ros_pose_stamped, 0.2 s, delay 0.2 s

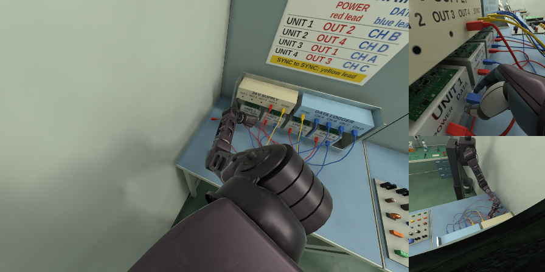R 297 -633 923, 24 -71 -67, -95 -32 -1, 14, tips 13 21 105, 13 58 105, 6 37 60, -8 35 53, -18 33 50. Base. Head -45 55. Camera 102 -54 1526, 41 -40 -82, -71 -71 0
pose: {position: {x: 0.2974, y: -0.6329, z: 0.9228}, orientation: {x: 0.740, y: -0.534, z: 0.333, w: 0.237}}
gripper: {position: 0.0136}
thumb: {thumb_x: 0.0131, thumb_y: 0.0210, thumb_z: 0.1046}
index: {index_x: 0.0127, index_y: 0.0578, index_z: 0.1049}
middle: {middle_x: 0.0056, middle_y: 0.0365, middle_z: 0.0598}
ring: {ring_x: -0.0082, ring_y: 0.0347, ring_z: 0.0525}
little: {little_x: -0.0178, little_y: 0.0327, little_z: 0.0496}
base: {forward: 0.0000, left: 0.0000, turn_left: 0.000}
head: {pan: -0.784, tilt: 0.961}

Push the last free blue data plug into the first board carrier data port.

pose: {position: {x: 0.2891, y: -0.6096, z: 0.9159}, orientation: {x: 0.740, y: -0.534, z: 0.333, w: 0.236}}
gripper: {position: 0.0134}
thumb: {thumb_x: 0.0125, thumb_y: 0.0210, thumb_z: 0.1043}
index: {index_x: 0.0127, index_y: 0.0568, index_z: 0.1049}
middle: {middle_x: 0.0056, middle_y: 0.0365, middle_z: 0.0618}
ring: {ring_x: -0.0081, ring_y: 0.0345, ring_z: 0.0555}
little: {little_x: -0.0174, little_y: 0.0328, little_z: 0.0500}
base: {forward: 0.0001, left: -0.0001, turn_left: 0.000}
head: {pan: -0.782, tilt: 0.961}
